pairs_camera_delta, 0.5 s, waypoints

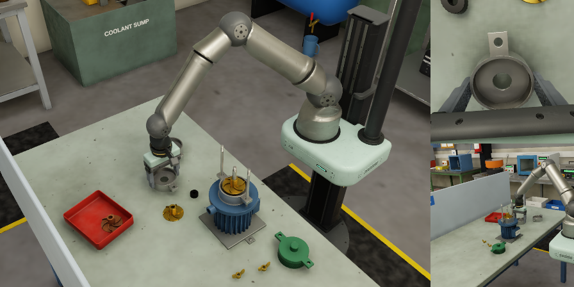R -170 114 1520, 0 75 66, -80 40 -46, 86. Base. Camera 1117, 1 -75 -66

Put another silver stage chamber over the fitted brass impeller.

position x=+0 y=-37 z=-33 rotation rx=+0.0 ry=+0.4 rz=+0.5 grip=-10 | base forward=+0 left=+1 turn_left=+0.0
